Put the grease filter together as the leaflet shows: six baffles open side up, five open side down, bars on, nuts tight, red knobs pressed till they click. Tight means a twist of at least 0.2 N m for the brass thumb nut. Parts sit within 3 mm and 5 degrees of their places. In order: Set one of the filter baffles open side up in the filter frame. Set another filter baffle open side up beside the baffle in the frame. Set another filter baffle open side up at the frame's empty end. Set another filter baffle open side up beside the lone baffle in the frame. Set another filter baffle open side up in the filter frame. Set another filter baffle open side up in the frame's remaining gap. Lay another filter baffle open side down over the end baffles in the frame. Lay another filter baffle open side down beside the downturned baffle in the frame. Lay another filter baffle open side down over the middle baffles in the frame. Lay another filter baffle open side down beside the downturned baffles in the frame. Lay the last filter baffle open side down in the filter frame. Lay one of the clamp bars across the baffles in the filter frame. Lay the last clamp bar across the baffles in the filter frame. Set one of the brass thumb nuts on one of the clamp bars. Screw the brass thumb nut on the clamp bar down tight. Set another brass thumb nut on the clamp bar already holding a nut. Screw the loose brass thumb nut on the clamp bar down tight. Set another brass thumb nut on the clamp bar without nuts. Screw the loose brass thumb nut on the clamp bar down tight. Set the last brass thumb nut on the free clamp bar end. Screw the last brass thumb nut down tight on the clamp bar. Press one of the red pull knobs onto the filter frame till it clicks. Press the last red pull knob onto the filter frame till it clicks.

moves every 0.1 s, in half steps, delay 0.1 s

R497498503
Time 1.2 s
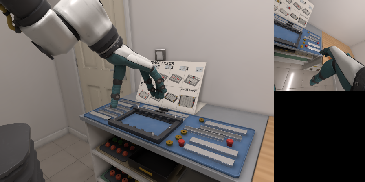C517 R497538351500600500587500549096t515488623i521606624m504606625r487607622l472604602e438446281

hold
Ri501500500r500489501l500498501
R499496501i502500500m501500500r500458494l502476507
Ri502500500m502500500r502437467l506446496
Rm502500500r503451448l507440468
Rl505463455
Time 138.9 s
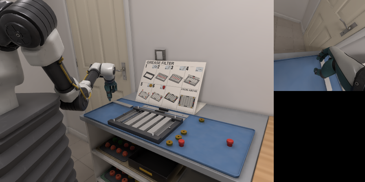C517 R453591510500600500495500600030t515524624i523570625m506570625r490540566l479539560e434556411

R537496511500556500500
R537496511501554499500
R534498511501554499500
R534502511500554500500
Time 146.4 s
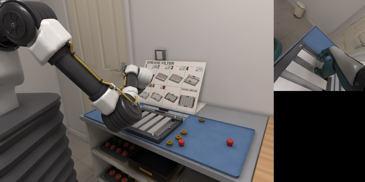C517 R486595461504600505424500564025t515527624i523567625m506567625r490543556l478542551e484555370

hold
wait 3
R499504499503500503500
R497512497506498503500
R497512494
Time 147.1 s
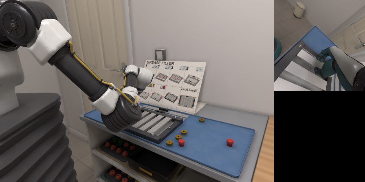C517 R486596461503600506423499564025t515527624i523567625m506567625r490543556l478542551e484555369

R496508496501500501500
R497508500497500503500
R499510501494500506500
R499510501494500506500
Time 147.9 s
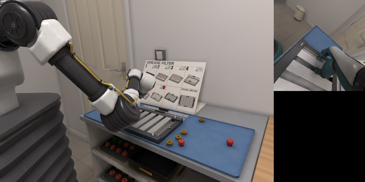C517 R486601461498600503423497564025t514527624i523567625m506567625r490543556l478542551e483556371

Rt501507499i500497500m500496499
R499496501t499500500i500499500m500499500
Rt500498500i500502500m500502500
R497492500
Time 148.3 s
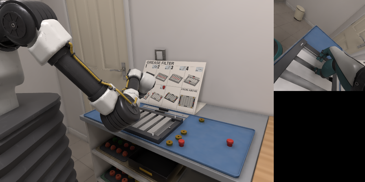C517 R486601461499600503423497564028t514525624i523568625m506568626r490543556l478542551e483556371

R497486500
R497478500i500499500
R497468500i500499500m500501500r500498502l500499501
R499464499i501500500r500498506l501498505
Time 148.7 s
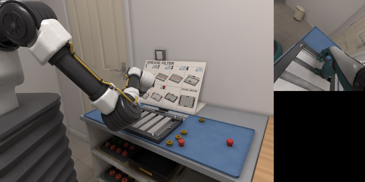C517 R485597461499600503423497564029t514525624i523568625m506569626r490542556l478541551e485555371

R499474499t501499500i500501500l500499504
Rl501498504
Rr500500502l500499504
Rr500500502l501500504
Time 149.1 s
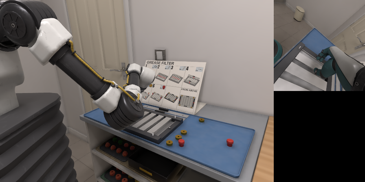C517 R486594461499600503423497564030t515524624i523569625m506570626r490540562l479539557e486554370

R499496501500502500500t500504500i500496500m500494499r500500504
R507488504500510500500
R517482509500520500500i500496500m500495500l500500501
R533484513497532500500t500503500i500496500m500497500
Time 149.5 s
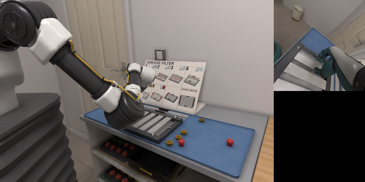C517 R488592462499600503428497570022t515528624i523565625m506564625r490540566l479539559e487553370

R542490517497542500500t500503500
R548494520500548500500t500501500i501500500m501500500
R549496521500550500500t500504499i500499499m500497499l500500499
R551498523499552499500t500502500i500499500m500499500l501500500
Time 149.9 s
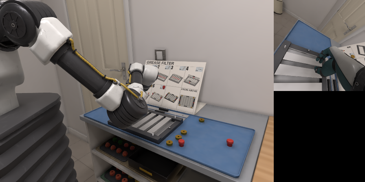C517 R499591467499600502460498591016t515531624i524563625m506562625r490540566l479539559e489552369

R551498523499554499500t500504499i499498499m500498499r500500499l500500499
R551498523500554500500t501509498i499495499m500496499r500500497l500500498
R551496523500552500500t500498501i500502501m500501501r499500500l500500501
R551496523499552499500t500501500i500501500m500499500r500500501l500500501
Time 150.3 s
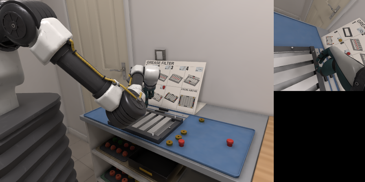C517 R511591472499600501497499600011t516534623i523561625m506560625r490540565l479539559e487553372

R551496523499552499500t499495502i501502501m500503501r500500502
R549498521499552499500
R549498521499552499500
R548502523499552499500t500499500
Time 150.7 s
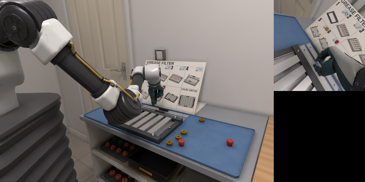C517 R522592476499600501535500594016t515531625i524562625m506562625r490540566l478539560e483554379

R547504521499548499500
R540510517499540499500
R530512513499534499500
R521508510500526497500
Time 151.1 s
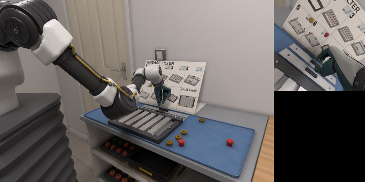C517 R530594480499600500558501581016t515531625i524562625m506562625r490540566l478539560e480554388

R516504507500518497500
hold
hold
hold
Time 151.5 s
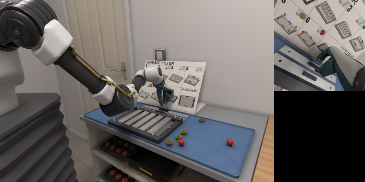C517 R532595481500600500564500577016t515531625i524562625m506562625r490540566l478539560e478553391

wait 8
R500496497
hold
hold
hold
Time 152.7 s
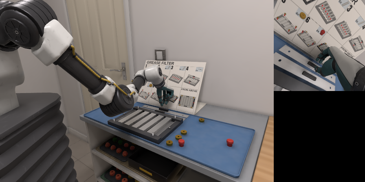C517 R532595481500600500564500577016t515531625i524562625m506562625r490540566l478539560e478553391

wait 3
R496514499500502500500
R496530499
R496532499
R499522499
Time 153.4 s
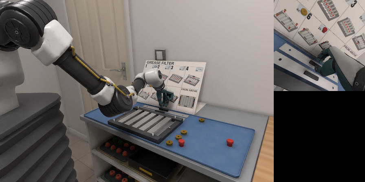C517 R532601481500600500565500576016t515531625i524562625m506562625r490540566l478539560e477554392

R499514499
R499506499
R497500497
R497498497
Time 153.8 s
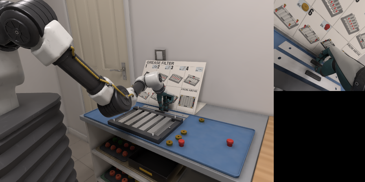C517 R532603481500600500565500576016t515531625i524562625m506562625r490540566l478539560e476554392

hold
hold
Rt500506500i500495500m500495500
hold
Rt500506500i500494500m500495500
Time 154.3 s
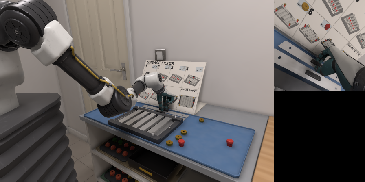C517 R532603480500600500565500576010t515534625i524559626m506559626r490540566l478539560e476554392

Rt500503499i499498499m500498499
Rt501510497i499495498m500496498r500500498l500500499
Rt502516494i498493497m499493496r500500497l501500497
Rt502518493i498491497m499492496r500500497
R499486499m499491496r500500497l501501497
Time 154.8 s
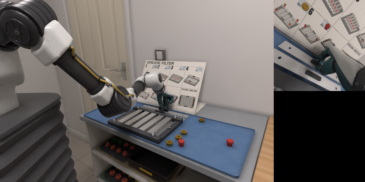C517 R532603480500600500565500576007t515536624i524558625m506558625r490540564l479539558e476554392

R499476499r500500497
R499458499r500500497l500500498
R496444496i499490496r500500497l500500498
R486442486
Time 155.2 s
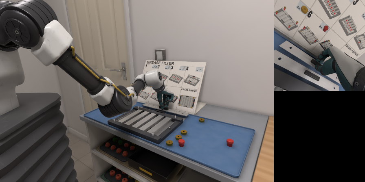C517 R532596480500600500565500576007t515536624i524558625m506558625r490540560l479540554e478554391

R473454470r500501497l500501498
R458468452
R446478438
R438488429i498492497r499501499l500501498
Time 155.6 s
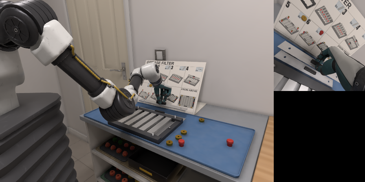C517 R524589471500600500565500576007t515536624i524558625m506558625r490541557l478541552e480557379

R435494426
R437496425
R435498426i498491497r500502499
R434498425
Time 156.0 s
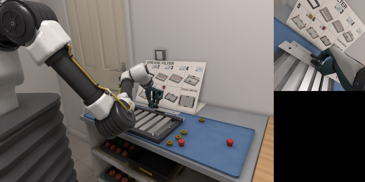C517 R511589456500600500565500576007t515536624i524558625m506558625r490542556l478542551e479559360

R435498426
R438498429
R441500435
R449502443
